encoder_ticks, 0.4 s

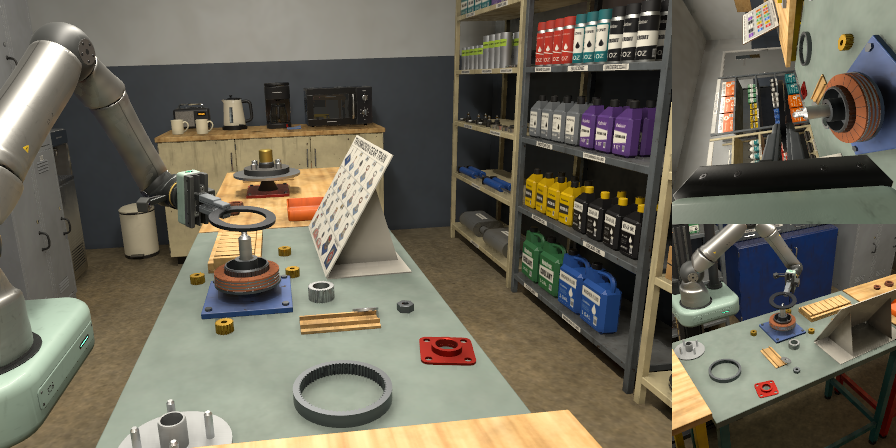R joints -73 43 -2 102 -63 98 59, 359 342 996, 70 -70 -13, -9 10 -99, 7. Torso joints 498. Base. Camera 474 -727 1247, 10 96 -26, 99 -11 -3
1215,2539,2030,3208,1334,3161,2719,7,498,0,0,2048

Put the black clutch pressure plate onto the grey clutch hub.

1212,2554,2028,3208,1331,3161,2730,0,498,0,0,2048
